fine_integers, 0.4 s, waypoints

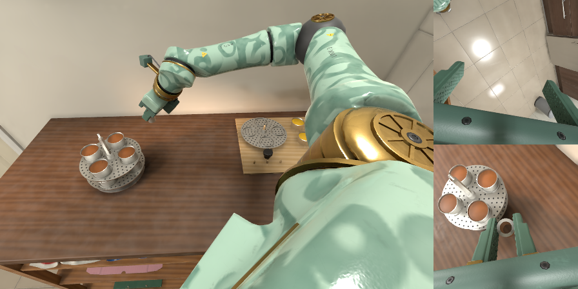R 536 -338 242, 60 14 -79, 22 -98 -1, 21. L 348 206 329, -19 48 -86, 4 88 48, 110. Base. Head -53 46. Camera 86 -67 609, 42 -56 -72, -80 -59 0
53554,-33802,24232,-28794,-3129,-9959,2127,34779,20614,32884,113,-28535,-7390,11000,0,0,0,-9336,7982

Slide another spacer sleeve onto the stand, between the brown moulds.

53742,-33662,24233,-28831,-3142,-9926,1143,34925,20776,32802,152,-28655,-7239,11000,3886,3122,644,-9330,7981
